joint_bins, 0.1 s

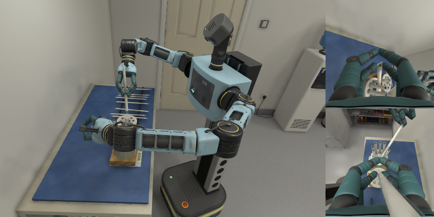R joints 102 48 -78 107 108 -62 80, 494 -34 318, 28 66 -70, 94 -34 5, 0, tips 18 -6 131, 19 7 131, -19 13 132, -19 -13 132. L joints 102 43 -102 67 -23 46 -102, 667 120 291, 40 -83 -39, -40 -53 75, 0, tips 19 4 131, 19 -9 131, -19 -13 131, -19 13 131. Torso joints 683. Base. Camera 668 727 795, -35 -73 -58, -92 39 7

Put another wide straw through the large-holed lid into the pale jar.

137 123 128 122 129 113 131 1 128 128 128 128 128 128 128 128 128 128 128 128 136 131 122 138 127 120 126 0 128 128 128 128 128 128 128 128 128 128 128 128 128 128 128 128
